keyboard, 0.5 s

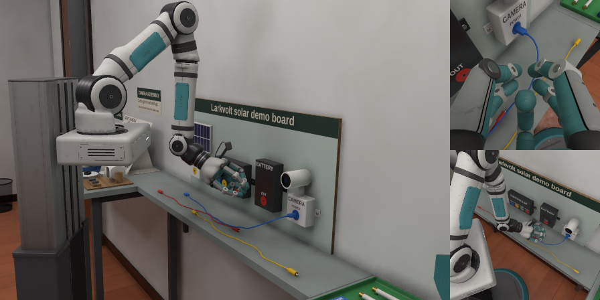R 58 400 1365, 79 54 -28, -61 68 -41, 24, tips 0 -20 147, 19 -6 146, 11 15 147, 13 -17 93, -17 -5 147. Base. Camera 567, 0 19 98, 100 -1 0

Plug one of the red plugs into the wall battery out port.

> a27 f68 w16 i1 e25 j2
